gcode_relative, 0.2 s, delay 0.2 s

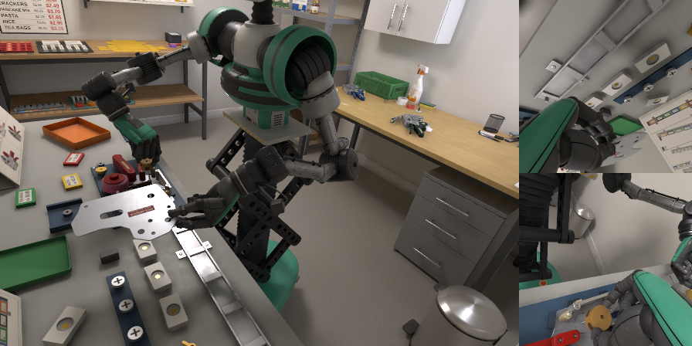R 396 32 80, 0 -2 -100, -67 75 -1, 15, tips 15 26 124, 15 69 125, 7 44 64, -10 41 57, -22 41 52. L 431 350 127, 98 -16 9, -6 19 98, 0, tips 15 -42 124, 23 -53 125, 7 -54 125, -10 -43 56, -22 -42 51. Base. Camera 598 837 537, -52 -69 -51, -83 55 10

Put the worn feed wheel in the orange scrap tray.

T1 G91 G1 X13.7 Y-45.8 Z0.0 A0.0 B-0.1 C-4.7 S0.3
T1 M100 (index) 1.1 -0.3 -0.1
T1 M100 (middle) 0.0 0.8 -0.9
T1 M100 (ring) 0.4 0.7 -0.9
